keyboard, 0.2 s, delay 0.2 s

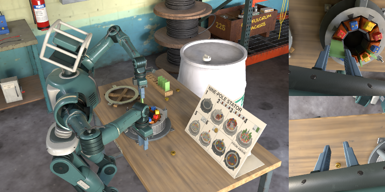R -55 996 1150, 1 100 0, -59 0 81, 30. L -64 952 1544, 1 100 0, 29 0 -96, 33. Base. Camera 1130, -3 53 85, 100 5 0

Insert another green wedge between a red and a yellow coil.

L> f10 x7
